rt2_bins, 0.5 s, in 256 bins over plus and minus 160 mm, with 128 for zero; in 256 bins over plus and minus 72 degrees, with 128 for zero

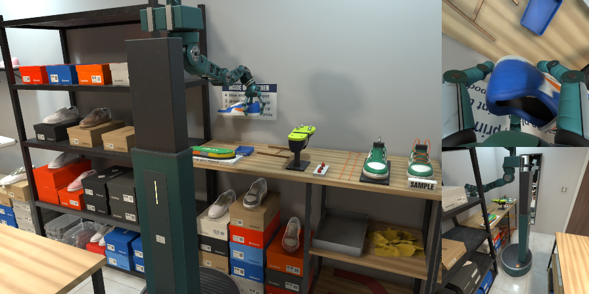R 670 -55 213, 0 -1 -100, -9 100 0, 86, tips 0 -50 152, 45 26 153, -45 26 153. Base. Camera -1141 -853 559, 84 47 -27, 48 -87 -3

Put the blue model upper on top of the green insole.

0 116 143 112 142 118 108 133 128 128 128 127 128 128 128 129 128 128 128 128
